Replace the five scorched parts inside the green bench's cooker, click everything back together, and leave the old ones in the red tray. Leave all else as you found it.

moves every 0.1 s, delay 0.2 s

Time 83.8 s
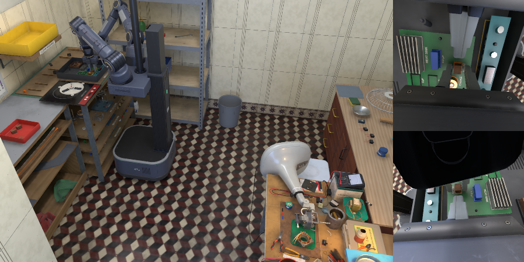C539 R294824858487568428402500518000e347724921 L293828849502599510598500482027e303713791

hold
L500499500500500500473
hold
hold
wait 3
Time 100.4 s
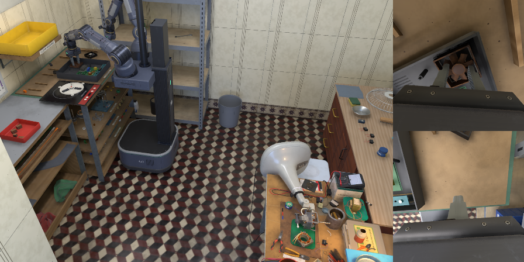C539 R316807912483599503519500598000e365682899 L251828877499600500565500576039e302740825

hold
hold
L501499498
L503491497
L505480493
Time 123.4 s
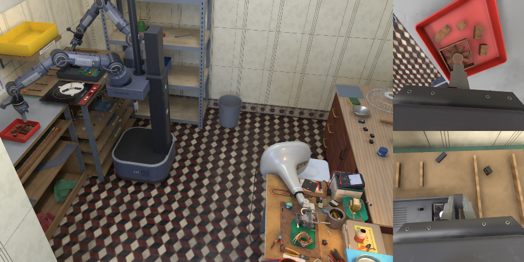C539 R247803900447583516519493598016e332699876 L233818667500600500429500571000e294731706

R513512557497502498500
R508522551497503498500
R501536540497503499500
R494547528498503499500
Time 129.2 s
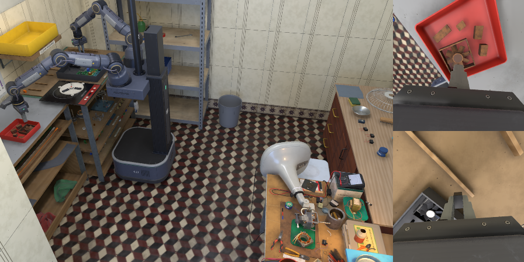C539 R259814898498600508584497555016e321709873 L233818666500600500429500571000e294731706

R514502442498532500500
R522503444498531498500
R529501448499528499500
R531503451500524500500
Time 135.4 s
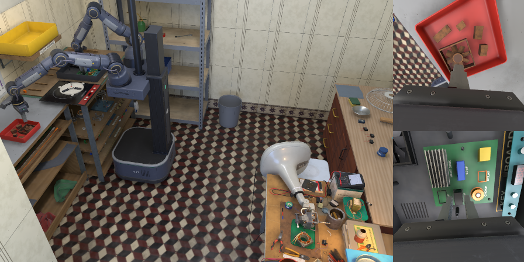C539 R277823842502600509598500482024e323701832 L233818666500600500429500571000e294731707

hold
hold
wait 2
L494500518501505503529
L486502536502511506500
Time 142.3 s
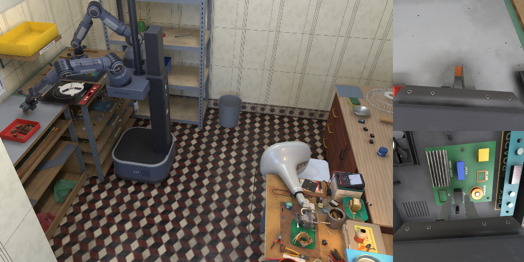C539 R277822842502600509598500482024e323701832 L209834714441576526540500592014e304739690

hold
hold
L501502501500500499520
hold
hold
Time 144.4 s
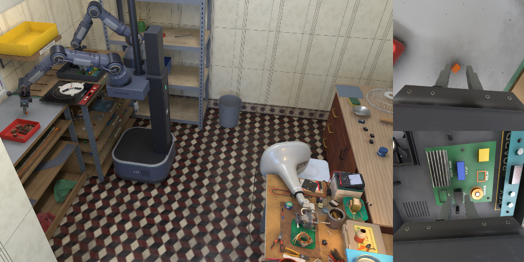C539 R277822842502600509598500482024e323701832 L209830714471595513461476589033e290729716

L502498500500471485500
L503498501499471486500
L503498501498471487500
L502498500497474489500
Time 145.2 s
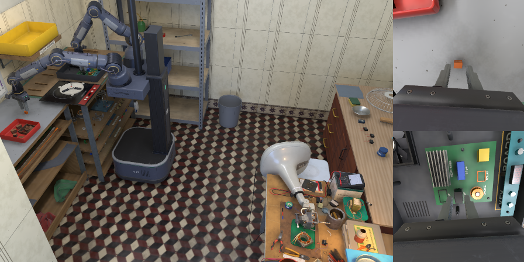C539 R277822842502600509598500482024e323701832 L210829714501600500408501540033e282742730

hold
L501506500
L501512499
L502515499500499500500
L501511500500499501500
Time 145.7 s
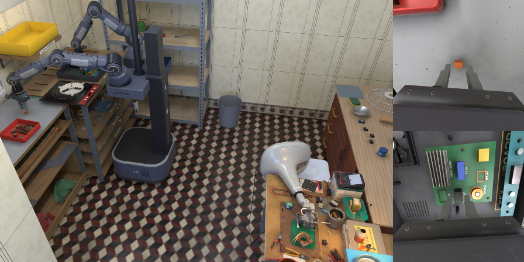C539 R277822842502600509598500482024e323701832 L210831714501600500408501540033e281744730

hold
L502501501
hold
hold
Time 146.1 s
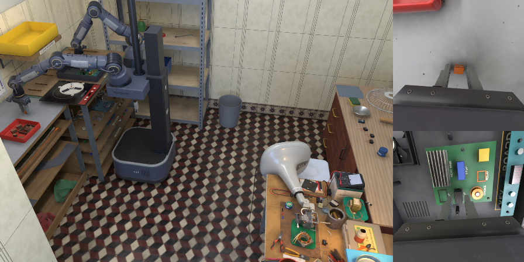C539 R277822842502600509598500482024e323701832 L210835714500600500408500539033e281746730

hold
hold
L501498501
L501498502
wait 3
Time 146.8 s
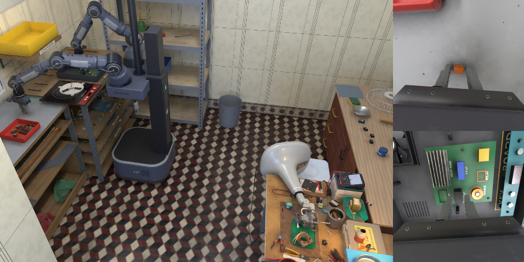C539 R277822842502600509598500482024e323701832 L210835714500600500408500539033e281746730

L501498500500500500466
hold
hold
hold
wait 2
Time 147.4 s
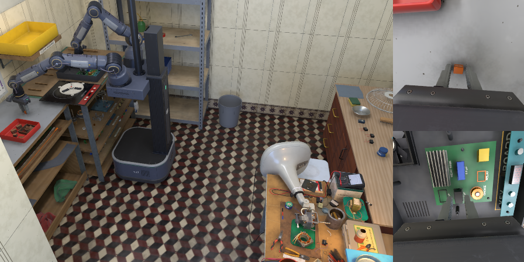C539 R277822842502600509598500482024e323701832 L210835714500600500408500539019e281746730

R502499502499498500500 L504495504500501500500
R502498506499495500500 L508486509500502500500
R503497510499492500500 L515478519500505500500
R503496514499488499500 L526475531500509500500
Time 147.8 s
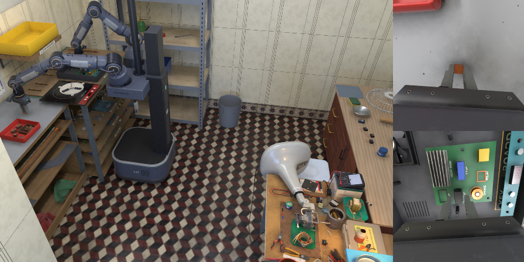C539 R277822842502600508599500484024e323701833 L211834715500600500408500540019e282742731

R504495516499486499500 L533476541500512500500
R504495518499485499500 L535476543500513500500
R504495519499484499500 L536477544500513499500
R504495519499483499500 L536477544500513499500
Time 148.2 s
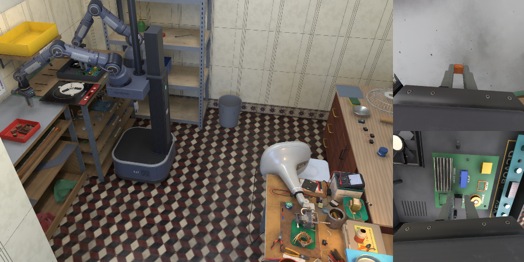C539 R278821847501600507600499500024e324699840 L221825727500600500414500552019e288721737

R504494518499483499500 L534480546500513499500
R505494519499483500500 L533484548500514500500
R505495520499483500500 L533489551500514500500
R504495519499484499500 L531494551500514500500
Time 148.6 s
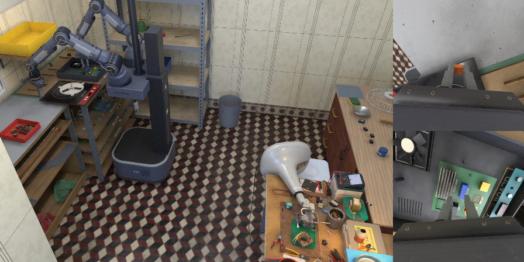C539 R279819855501600506597497524024e326697849 L235816746500600500425500567019e297707744

R504495519499483499500 L529497554500515499500
R504494518499483499500 L528499554500515499500
R505495518499484499500 L528499553500515500500
R504494518499484500500 L528499552501515500500
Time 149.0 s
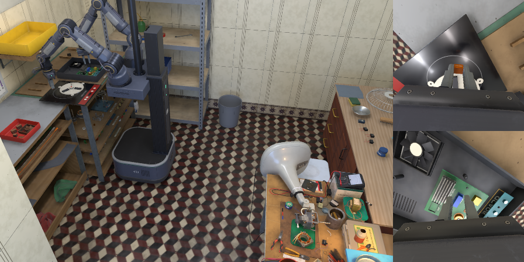C539 R281817863501600505588497547024e328696857 L247814767500600500441500581019e302701753

R504495518499484500500 L528499552501514500500
R504495518499483500500 L527499552500514500500
R504495518499483499500 L528499553500515500500
R504494519499483500500 L528499554500515499500
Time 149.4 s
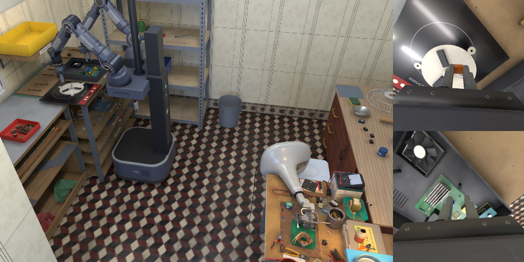C539 R282815870501600503575497566024e331695865 L258814788500600500459500591019e306699763

R504494518499484500500 L529500553501515499500
R504495518499484500500 L528501552501515500500
R504495518500483500500 L528503552501515500500
R504494518500483500500 L529505552500515500500
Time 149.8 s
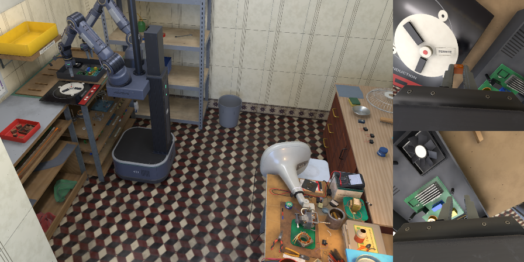C539 R284813879500600502555498583024e335695872 L271814812501600500481500598019e310699774

R504494517499484500500 L529508550500515500500
R504495517499484500500 L530511550500515500500
R504495515499486500500 L529513548501514500500
R503495513500487500500 L529514546501513500500
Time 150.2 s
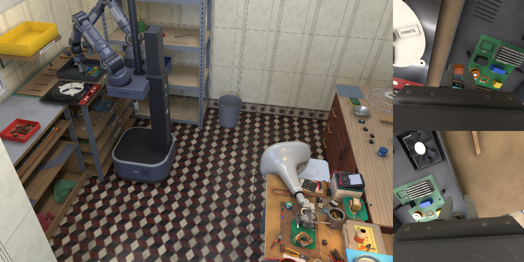C539 R285811885500600501537499593024e338695878 L281817831501600499500501600019e314704787

R503496509500490500500 L523515536501510500500
R502498506500493500500 L514517521501506500500
R501498503 L507514509501503500500
R501499501500499500500 L502507502
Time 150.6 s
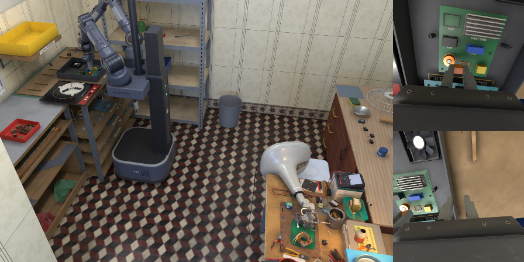C539 R286810891500600500521500598024e341695881 L292823848501600500517500599019e316711798

hold
R501499499
hold
hold
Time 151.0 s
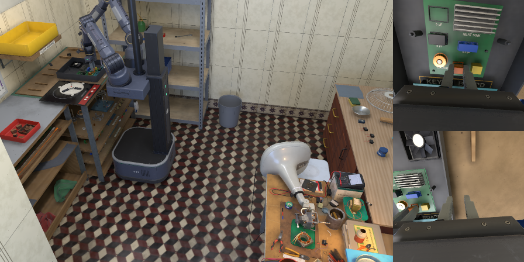C539 R286810892500600500519500598024e341695881 L292826849501600500518500598019e316712799

hold
R501499497 L500499497
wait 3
L501500500504501504500
L501500500508501508500
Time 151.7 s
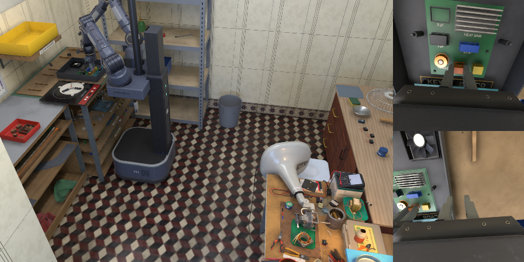C539 R286810891500600500519500598024e341695881 L292826849501600500518500598019e316712799

L501499500510501510500
L500499500510501510500
L500501500507500506500
R500499499 L501504499503500503500
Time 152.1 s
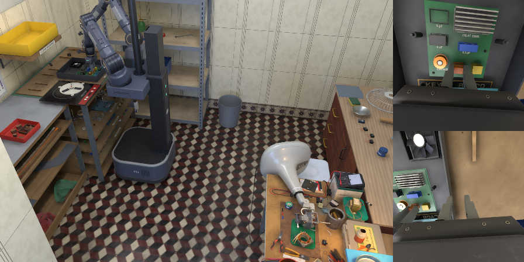C539 R286810891500600500519500598024e341695881 L292826849491599511520491598019e320707798

L502504496
L504502494499500499500
L503502495494500494500
L501501498489500489500
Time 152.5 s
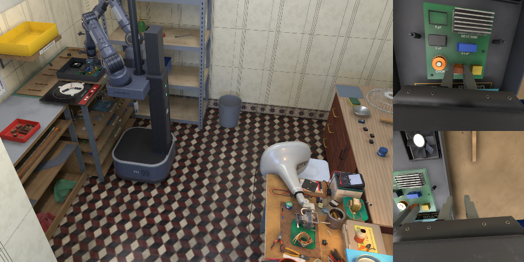C539 R286810891500600500519500598024e341695881 L293828849487598515520488597019e322707799

L501503499488499488500
L500503499491499491500
hold
L501503499498500498500
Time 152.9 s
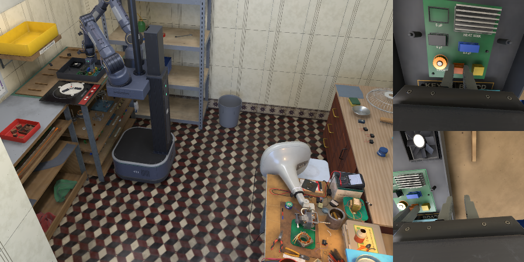C539 R286809891500600500519500598024e341695881 L292828849500600501519499598019e316713799

hold
L501503499500500500500
hold
hold
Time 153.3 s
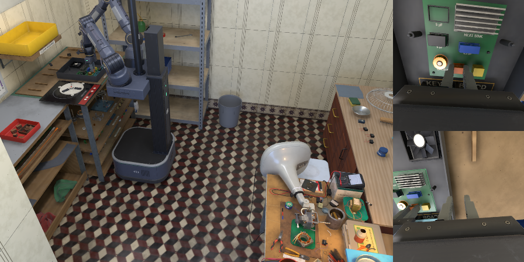C539 R286810891500600500519500598024e341695881 L292828849502600499519500598019e315713800

L501507499
L501511499
L501514499
L501517499
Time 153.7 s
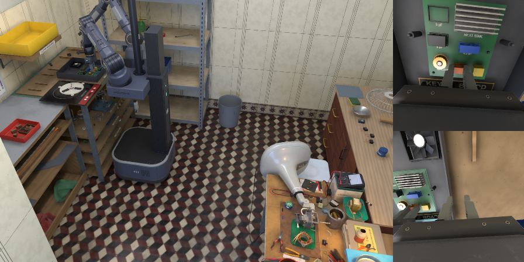C539 R286809891500600500519500598024e341695881 L292828849501600500519500598019e315714800

L501517499
hold
hold
R500499500 L501516499
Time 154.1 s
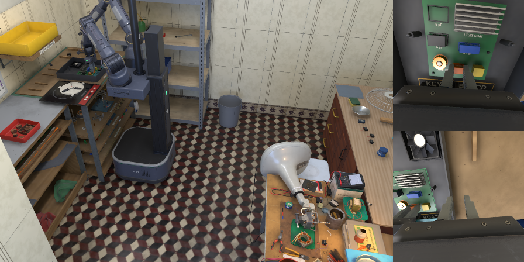C539 R286809891500600500519500598024e340695881 L292828849501600500519500598018e315714800

L501511499
L501505499
L501501499
L501497499
L501496499
hold
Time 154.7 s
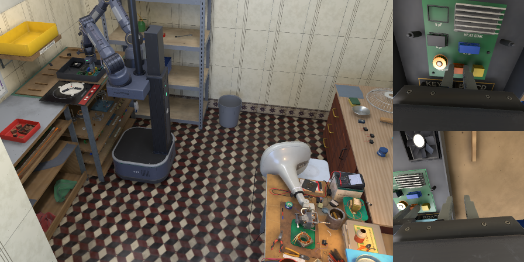C539 R286810891500600500519500598024e341695881 L292828849501600500519500598018e315713800

hold
hold
L501500499500500500510
L501502499500500500508
L501502499
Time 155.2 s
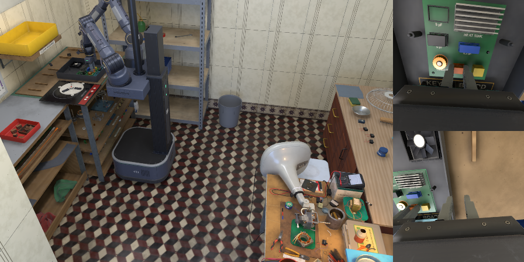C539 R286809891500600500519500598024e341695881 L292828849502600500519500598018e315713799

hold
L500500499
hold
hold
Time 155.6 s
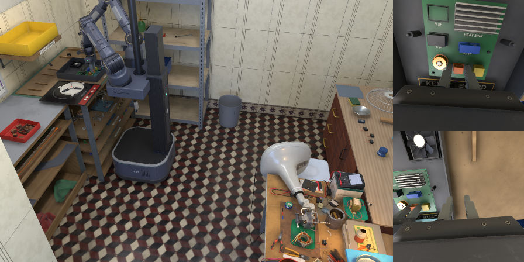C539 R286809891500600500519500598024e341695881 L292829849502600500519500598026e315714800

L501499499
L501494499
L501488499
L501486499
L501489499
L500493499
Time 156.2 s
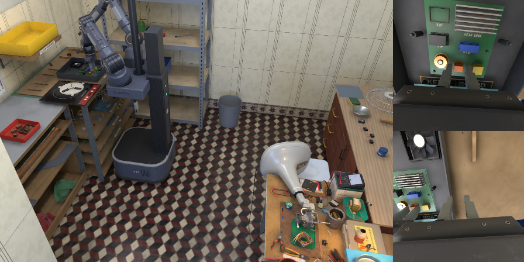C539 R286809891500600500519500598024e341695881 L293825849502600500519500598026e316712799

hold
hold
hold
R485499499499492507507 L501498499
R468499499498485514500 L501496499e497499497
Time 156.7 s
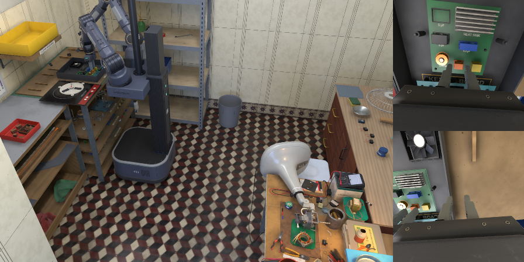C539 R286809891500600500519500598024e341695881 L292824849502600500519500598026e316711798

R455499500497480520500 L501494499
R449500500498479522500 L500493499
R444504502500481520500 L501493499
R441507503501484517500 L501492500
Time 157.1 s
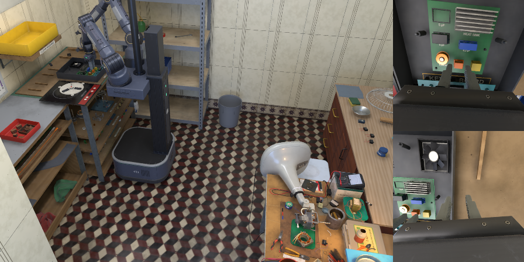C539 R273809891481598495498505600031e341699888 L292822849502600500519500598026e316710797

R441512505501490511500 L501492499
R443515507500495507500 L500492499
R445517507500497504500 L501493498
R446518508 L501494499
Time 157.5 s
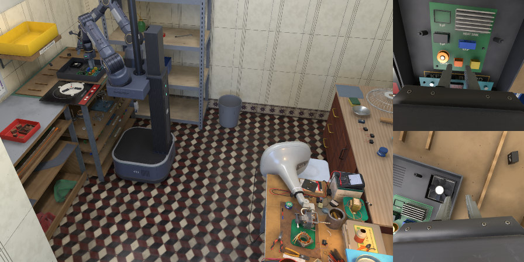C539 R246814894462592490477501597031e330713894 L292819849502600500519500598026e316708796

R446518508501499502500 L501494499
R448517508501499502500 L501495499
R458513506 L501496499
R470510503 L501497499
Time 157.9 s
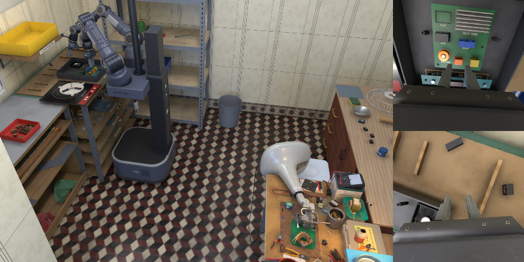C539 R224821898460591489475500597031e317732892 L292817849502600500519500598026e317707795

R486504501500500501500
hold
hold
R501499498
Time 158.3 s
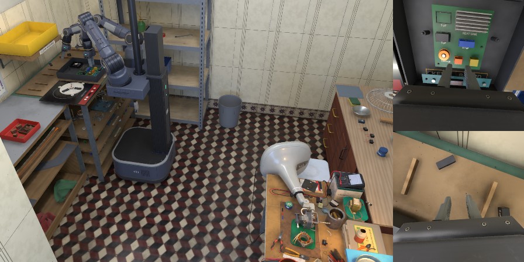C539 R216824900459591489474500597031e311743889 L292816849502600500519500598026e317707795

B500499500
B500491500
B500476500
B499460500
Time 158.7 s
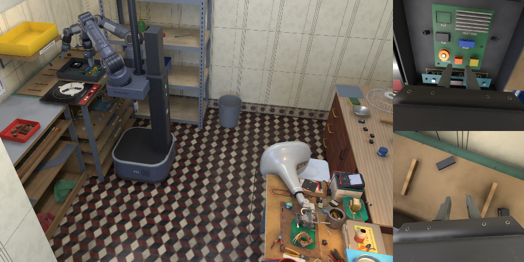C539 R216824900459591489474500597031e312743890 L292816849502600500519500598026e317707796

B499449500
B499444501
B499449501
B499459500
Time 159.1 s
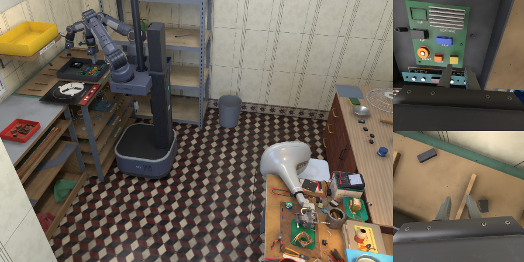C539 R220824919459591489474500597031e316743908 L297816869502600500519500598026e321707814

B499474500
hold
hold
hold
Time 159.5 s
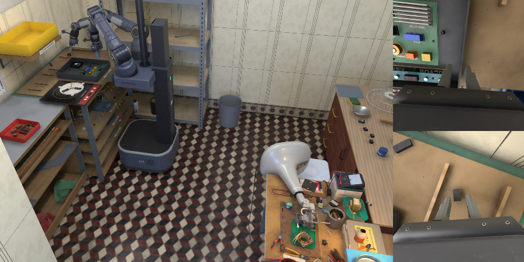C539 R223824930459591489474501597031e318743920 L299816880502600499518500598026e324706825

hold
hold
hold
hold
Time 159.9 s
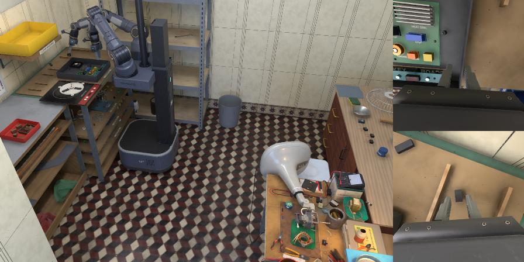C539 R222824930459591489474500597031e318743919 L299816879502600500518500598026e324707825

hold
R498506498
R495513496
R494517495500499500500
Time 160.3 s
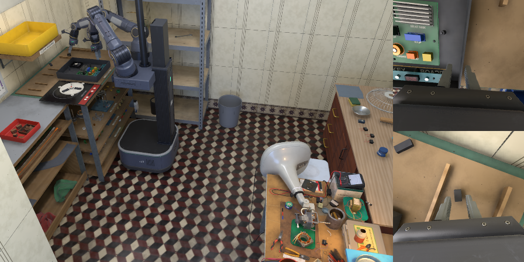C539 R222825930459591489474500597031e318744919 L299816879502600500518500598026e324707825

R494513496
R497508497
hold
hold
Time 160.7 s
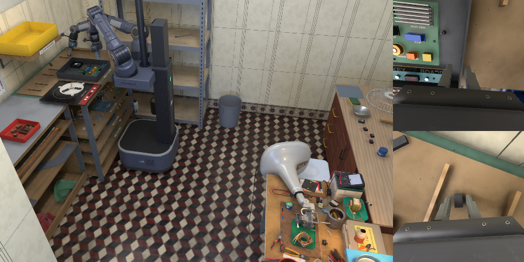C539 R219831928460591488473501596031e315751917 L299816879502600500518500598026e324707825

hold
hold
hold
R502498499
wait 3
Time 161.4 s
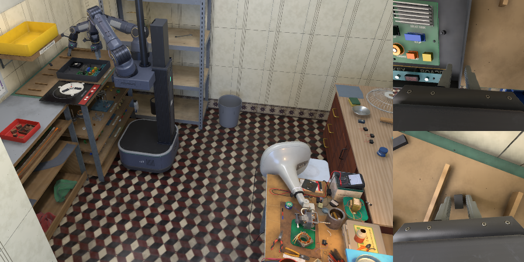C539 R220831928459591488473500596031e315751917 L299816879502600500518500598026e324707825

R501499499500500500468
hold
hold
hold
hold
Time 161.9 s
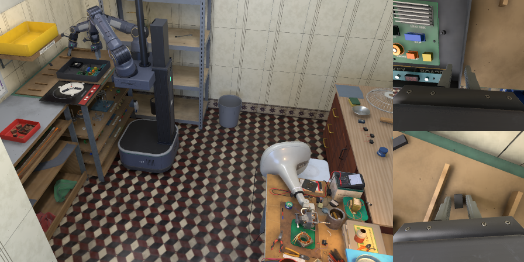C539 R220831928459591488473500596017e315751917 L299816879502600500518500598026e324707825

hold
R504493498501501500500 L500498493
R508484495502504498500 L498495482
R517475488502511496500 L495491468
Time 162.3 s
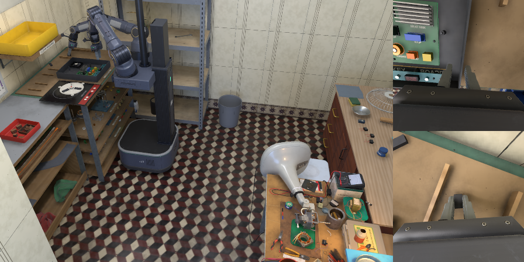C539 R220831928460591489474500597016e315750917 L299816879502600500518500598026e324706825

R529470480503519494500 L493488458
R538473475498522493500 L493488453
R541478471488522494500 L493487451
R539487471478520494500 L492488451
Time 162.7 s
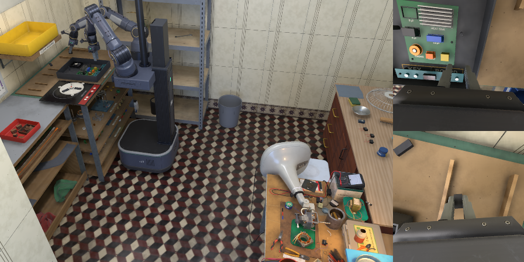C539 R232819920465594498499502600016e319728912 L296812861502600500518500598026e323699814

R537489470474519493500 L491487451
R534488471479519489500 L492487452
R534482470488521482500 L492487450
R529480467498523479500 L492487451
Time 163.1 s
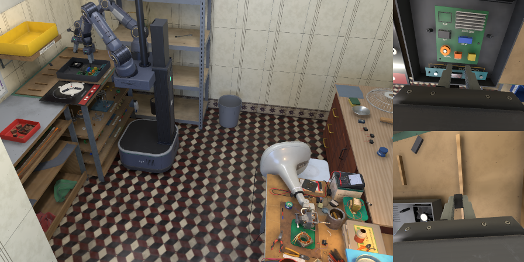C539 R245815910471594480525528593016e327717916 L292807844502600500518500598026e323692799

R523484463506525481500 L492488451
R517492458511527486500 L492488452
R512497453514529490500 L492487450
R508502450515529495500 L493487451
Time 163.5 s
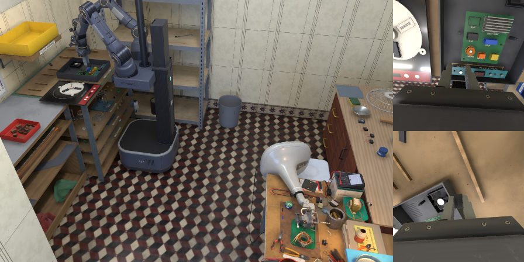C539 R254809896490599490561514578016e326708899 L289802824502600500518500598026e326687785

R506505447516530498500 L492487451
R506506448516530501500 L493488453
R506507448516530502500 L492487453
R510509449515530503500 L492487452
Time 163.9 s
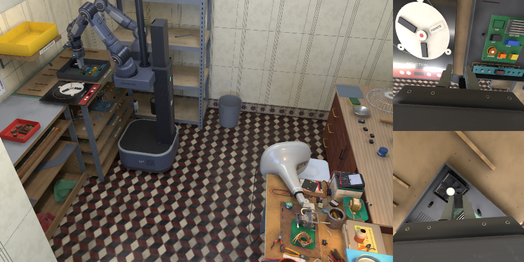C539 R257811875496599515588497547016e323707869 L285797804502600500519500598026e331685771

R514513448514531504500 L492487451
R518515453512530505500 L493488454
R522518456510529505500 L493488456
R520519466507524504500 L494489462
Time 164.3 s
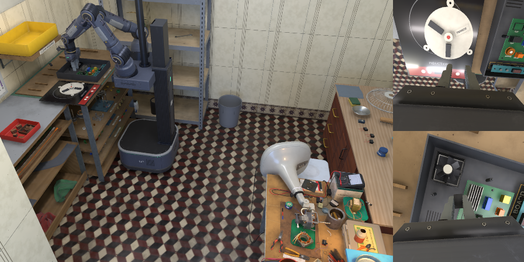C539 R261816854502593535600496506016e324717842 L281792785502600500519499598026e336683762

R513520480504515502500 L496492472
R507516492502507501500 L497495483
R503508499
R501501500 L501498499
